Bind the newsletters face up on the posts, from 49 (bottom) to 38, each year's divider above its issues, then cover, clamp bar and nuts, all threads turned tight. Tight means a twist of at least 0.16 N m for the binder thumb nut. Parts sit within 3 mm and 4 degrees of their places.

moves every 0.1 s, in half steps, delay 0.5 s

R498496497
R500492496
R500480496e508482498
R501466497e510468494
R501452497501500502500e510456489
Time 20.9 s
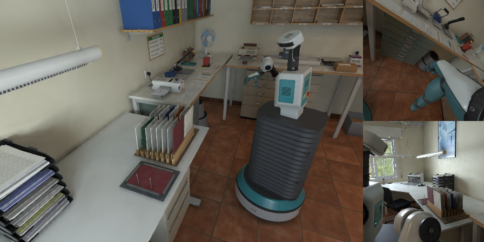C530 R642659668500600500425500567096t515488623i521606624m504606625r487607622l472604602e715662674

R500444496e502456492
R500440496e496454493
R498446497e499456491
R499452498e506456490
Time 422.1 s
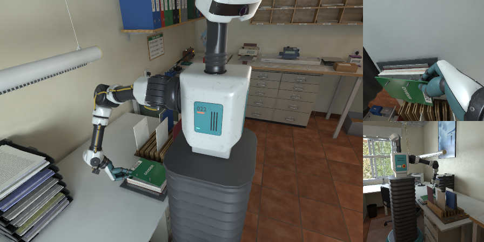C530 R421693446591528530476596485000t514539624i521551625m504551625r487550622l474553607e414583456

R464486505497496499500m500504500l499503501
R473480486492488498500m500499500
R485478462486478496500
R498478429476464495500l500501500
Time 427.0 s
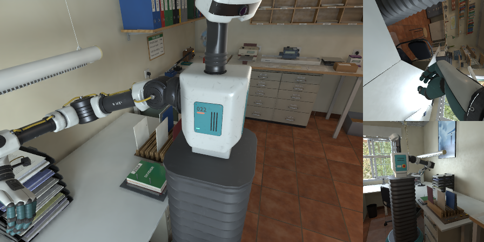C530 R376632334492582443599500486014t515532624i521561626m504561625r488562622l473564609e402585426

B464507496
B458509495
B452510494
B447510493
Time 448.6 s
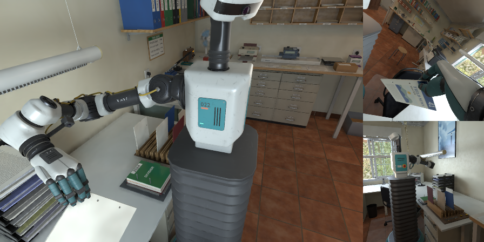C530 R434597334529593479581464453000t516540624i521553626m505552625r487550621l474553607e404584428

R486552539538510501500
R482564552548514502500
R480570561556516504500
R480570568559516505500
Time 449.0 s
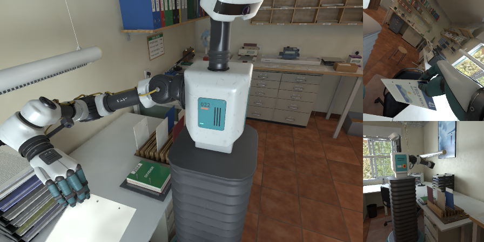C530 R434598334529594480580465452000t516540624i521553626m505552625r487550621l474553607e404584428

R480566572560516507500
R479560575559518509500
R478558578560518511500
R480550579558518512500
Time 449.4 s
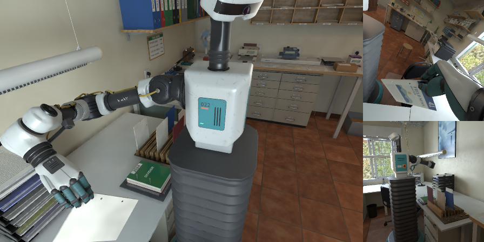C530 R431608342528596500577478440000t516540624i521553626m505552625r487550621l474553607e404583431

R480544579558518512500
R481538581558518515500
R481536578556518513500
R483536577555520511500
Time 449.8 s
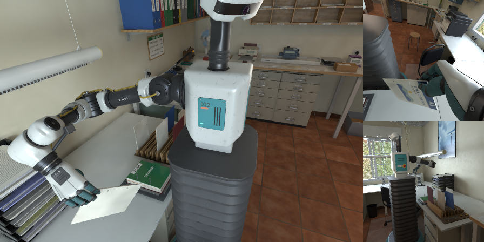C530 R427622357527590535569507428000t516540624i521553626m505552625r487549621l474553607e404582434

R483540570552526509500
R486550566547532505500
R488560563541538499500
R492568561538542494500
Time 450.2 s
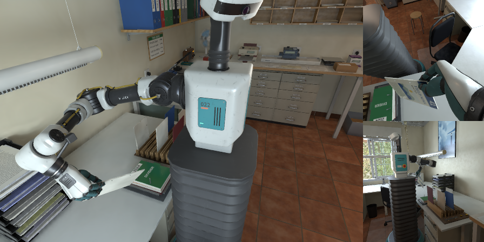C530 R422631374527572564558540429000t516540624i521553626m505552625r487549621l474553607e405580438

R493572562537548492500
R496574568536548495500
R497574574537548497500
R499570582537546497500
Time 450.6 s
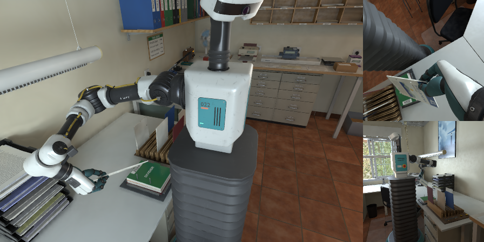C530 R419639389536548580544567440000t516540624i521553626m505552624r487549621l474553607e405580440

R500568591540546497500
R501562599542546501500
R504558602542544501500
R506552608541542503500
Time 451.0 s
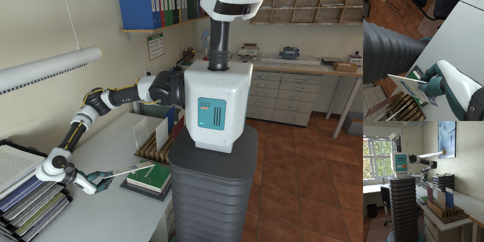C530 R418653402563525574529580447000t516540624i521553626m505552624r487549621l474553607e408585445

R508548612541542503500
R507540603537536504500
R509534585532528502500
R508526558523518503500
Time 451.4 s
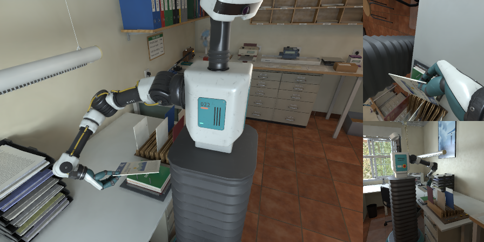C530 R419666418584506554517591463000t516540624i521553626m505552624r487549621l474553607e412589450

R506520534514510501500
R504512511
R504508500
hold
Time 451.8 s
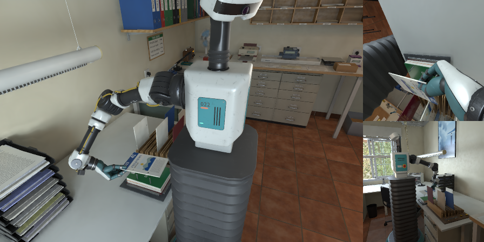C530 R420676439596496528508599486000t515539624i521553626m505552624r487549621l474553607e416592457

hold
hold
hold
hold
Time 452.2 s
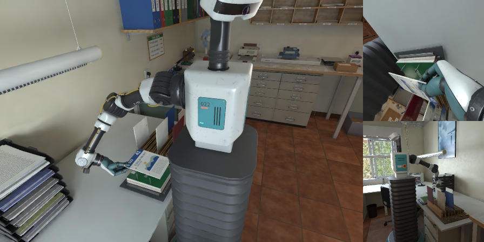C530 R421681447598494519506600496000t515539624i521553626m505552624r487549621l474553607e420597459

hold
hold
R501494497
hold
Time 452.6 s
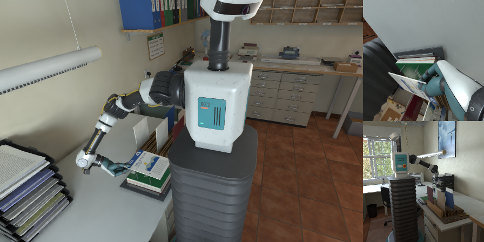C530 R421682447598495519506600496000t515539624i521553626m505552624r487549621l474553607e421598459

hold
R503494498
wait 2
R502498496
R502500496498502501500
R502504496
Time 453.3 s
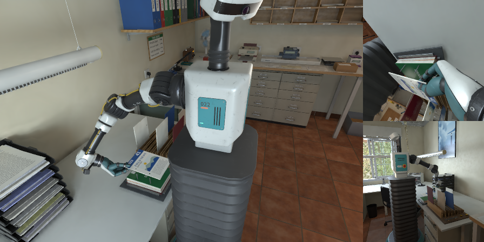C530 R421682447598495519506600496000t515539624i521553626m505552624r487549621l474553607e421598459

R502508496498504504500
R501512495
R501512495497502502500
R501512495
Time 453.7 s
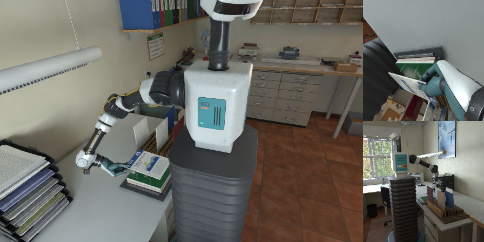C530 R421682447598495519506600496000t515539624i521553626m505552624r487549621l474553607e421598459

R503512498
R502514499501500502500
R503514498502500503500
R502512496503500505500
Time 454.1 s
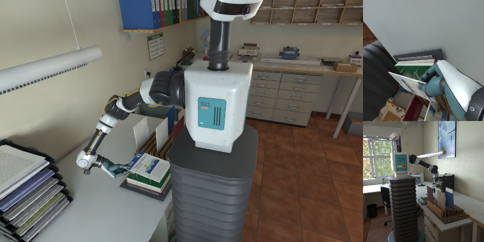C530 R421685446598497517504600494000t515539624i521553626m505552624r487549621l474553607e422599459

R503508498503500505500
R503504498503500505500
hold
R503500498501500502500
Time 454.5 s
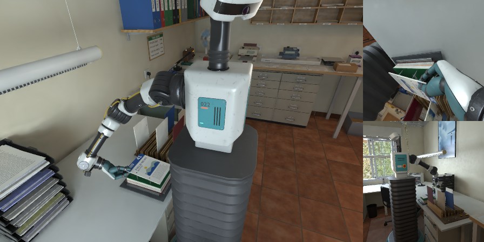C530 R421688446599498517503600493000t515539624i521553626m505552624r487549621l474553607e424604457

hold
hold
hold
R503498498501500502500
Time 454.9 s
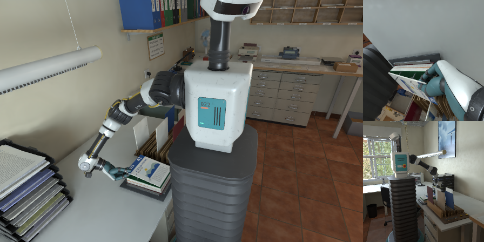C530 R421690446599501517500600495000t515539624i521552626m505551624r487549620l474553607e424605457

R503498498499500505500
R502498499497500511500
R499498498496498514500
R499498498497498518500
R500498496496498521500
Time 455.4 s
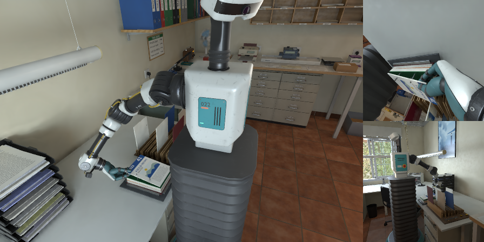C530 R421691446599502517499600495000t515539624i521552626m505550624r487549620l474553607e424604458

R501498497496498521500
R501498497496498521500
R501496497495500519500
R502496496495500515500
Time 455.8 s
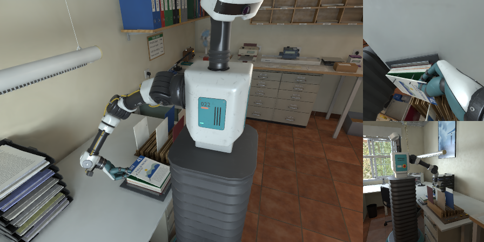C530 R421691446598510518491599494000t515539624i521552626m505551624r487549621l474553607e423600460

R502496496497500511500r501494497
hold
R503496498499500503500
hold
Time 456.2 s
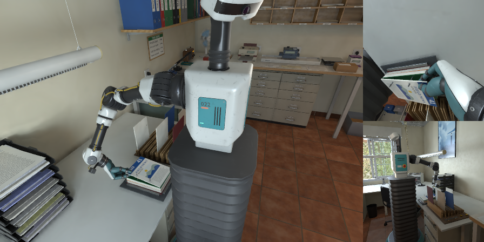C530 R421692446595524518477597490000t515539624i521552626m505551625r487550621l474553607e419589462

hold
R501498497501500502500t501526488i499483492m500495497r501496498
R499498498t500509497i500494498m500498499r500499499
R494498501t500499500i501501500m500501500r500501500l500501500
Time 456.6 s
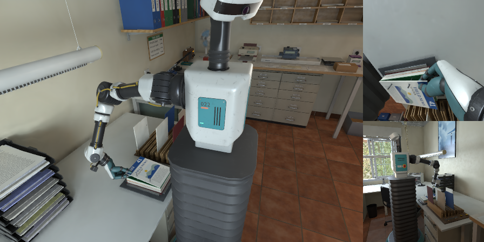C530 R421692446594530518471595489000t515539624i521552626m505552625r486550621l474553607e415582460

R484498505t500497500i501503500m500504500r500503500l500503500
R473500509t500496500i500505500m500506500r500504500l500506500
R463498512t499494499i500510499m500510500r501508500l499507501
R464490510497498499500t500496500i501507500r501509500l499506502
R466478501496494498500t500498500i501504499m499503500l499504502
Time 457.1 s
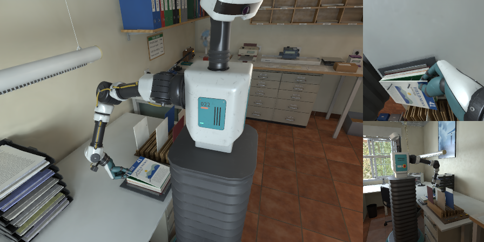C530 R421693446593531518471595488000t515539624i519553626m505551625r486550621l474553607e415582460

R480468477490484494500i501500500m499500501l499503501
R495462452481476491500i500499500
R514458422470464488500t500501500i500499500
R525456401463456485500
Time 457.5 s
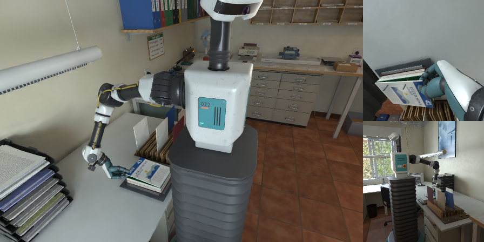C530 R416693447593531518470595488009t515534624i520559626m505558625r486555621l474558607e416585461

R533454395459448482500i500499500
R533450395458446483500
R534444401456444484500
R532442405457444486500
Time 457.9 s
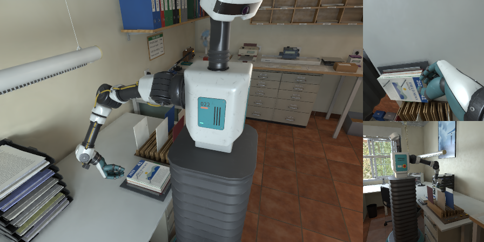C530 R411689445592530524475595479015t515532624i521563626m504561625r487562621l473563609e414584458

R529438408457446486500
R526434406454448485500
R524428402451452485500
R520424400449454484500
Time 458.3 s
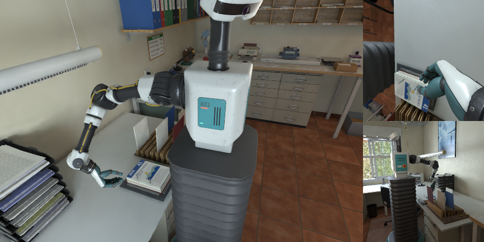C530 R416680426584529546497586450014t515533624i521561625m504561625r487562621l472563609e411583453

R518418401448456482500
R514414406446456483500
R513410411447456485500
R510408415445454486500
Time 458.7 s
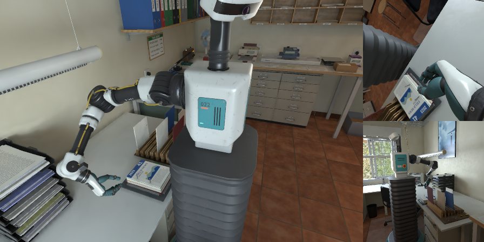C530 R420669408565540564528567431013t515533624i521561626m504561625r487562621l472563609e410584449

R508408423449454488500
R508408430448452491500
R506414443455456494500
R506426455461462497500
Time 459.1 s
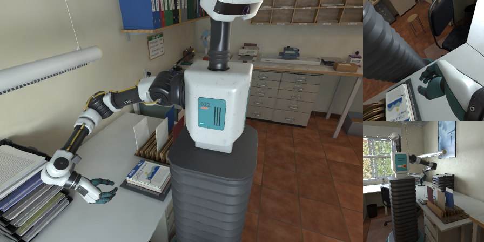C530 R423655389550557565556536426013t515533624i521561626m504561625r487562621l472563609e409589444

R505444469471472498500
R505464481481482500500
R502480492492490498500
R502490496497496499500
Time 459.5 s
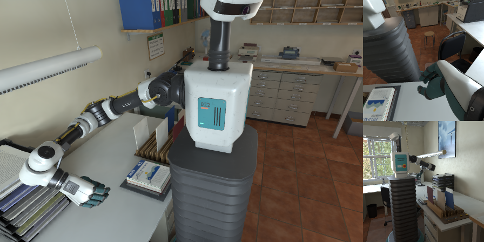C530 R423638373535577554580506440013t515533624i521561626m504561625r487562621l472563609e409595435

hold
hold
hold
hold
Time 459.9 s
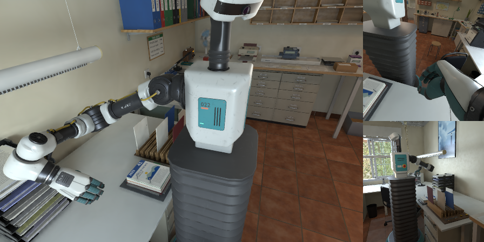C530 R423627366525587543591495458013t515533624i521561626m504561625r487562621l472563609e408596428

R503498501
R503500501
hold
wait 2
B498501500
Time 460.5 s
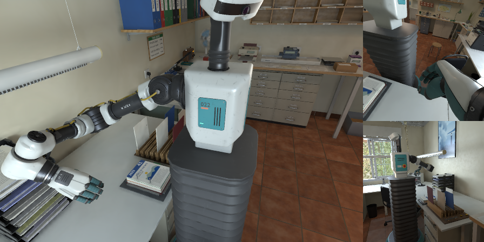C530 R423626366525587542591494460013t515533624i521561626m504561625r487562621l472563609e408597427

B493502500
B486505500
B478508499
B470511499
B463513499
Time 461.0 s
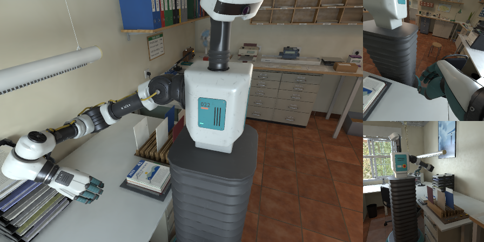C530 R423626366525587542591494460013t515533624i521561626m504561625r487562621l472563609e408597428

B457515499
B451517499
B445520499
B441521499
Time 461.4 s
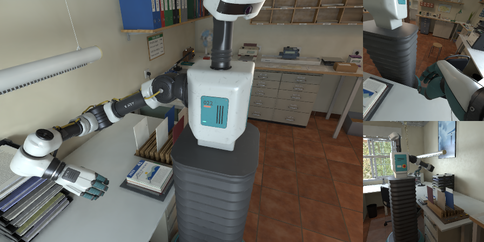C530 R427627371525587542591493460013t515533624i521561626m504561625r487562621l472563609e412596432

B438522498
B435523498
B431525498
B431525499
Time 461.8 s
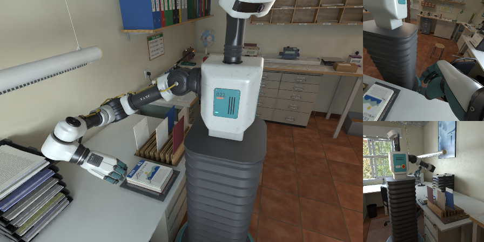C530 R440627387525587542591494460013t515533624i521561626m504561625r487562621l472563609e424596447

B430525499
B431524498
B432524498
B435523498
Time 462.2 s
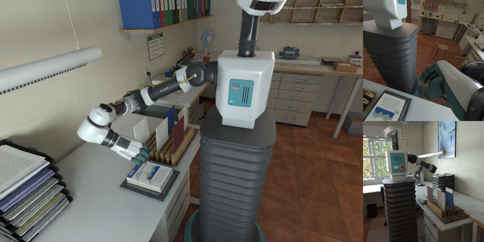C530 R458627410525587542591494459013t515533624i521561626m504561625r487562621l472563609e441597469

B437523499
B442521499
B448519499
B453517498
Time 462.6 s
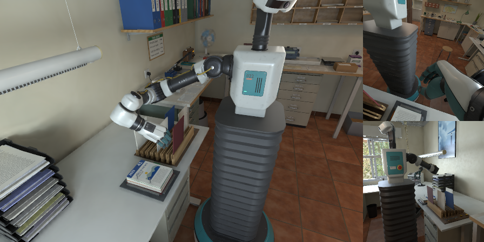C530 R477626434525587542591494459013t515533624i521561626m504561625r487562621l472563609e461597493

B459515499
B465512499
B472510500
B480507500
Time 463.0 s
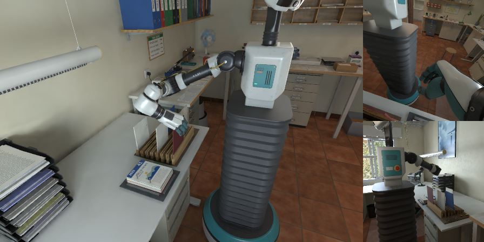C530 R495626456525587542591494458013t515533624i521561626m504561625r487562621l472563609e479597515

B487505500
hold
B496499500
B492495499
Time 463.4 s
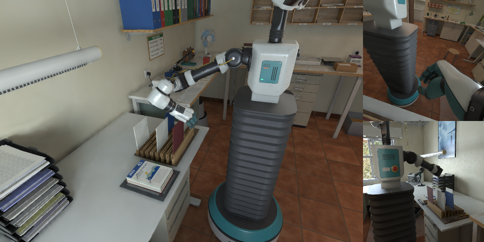C530 R506626470525587542591494458013t515533624i521561626m504561625r487562621l472563609e491597530

B486492499
B481489499
B475486500
R504496507 B470484499
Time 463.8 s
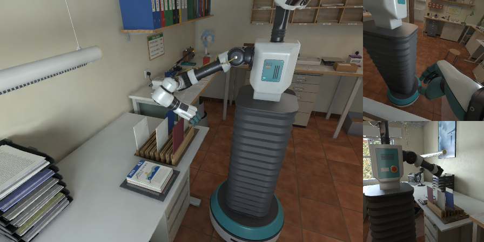C530 R509626474525587542591494458013t515533624i521561626m504561625r487562621l472563609e495597535

B465482499
B462480499
B460478499
B458477498
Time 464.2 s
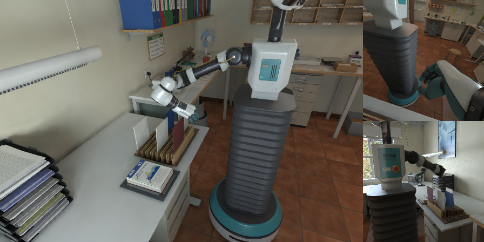C530 R507627480526587542590494458013t515533624i521561626m504561625r487562621l472563609e494596542

B455476498
B456476499
B455476499
B457477498
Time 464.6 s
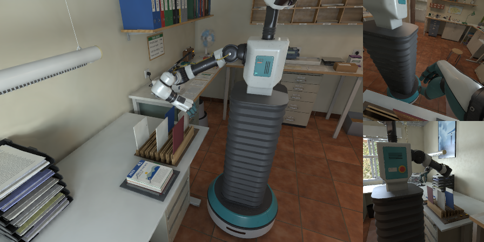C530 R505626498526587542590494458013t515533624i521561626m504561625r487562621l472563609e492596558

B458478498
B460479499
B463480499
B468482499
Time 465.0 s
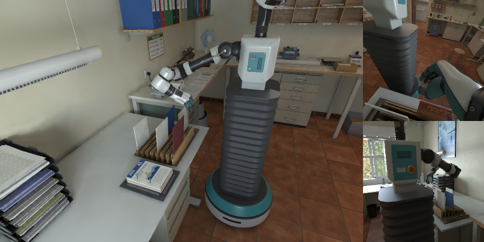C530 R502626519526587542590494457013t515533624i521561626m504561625r487562621l472563609e490597579

B472485499
B477488499
B482490499
B488493500
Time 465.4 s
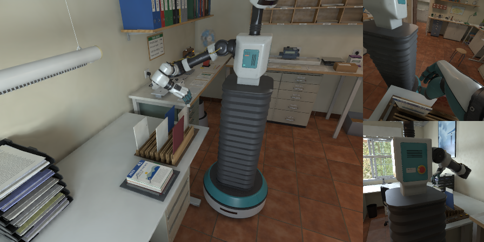C530 R500626539526587541590494457013t515533624i521561626m504561625r487562621l472563609e487597599

B494497500
hold
hold
hold
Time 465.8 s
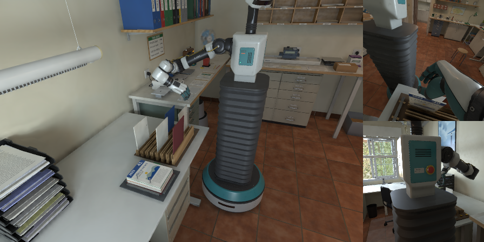C530 R498626552526587541590494456013t515533624i521561626m504561625r487562621l472563609e486597613

hold
hold
hold
hold
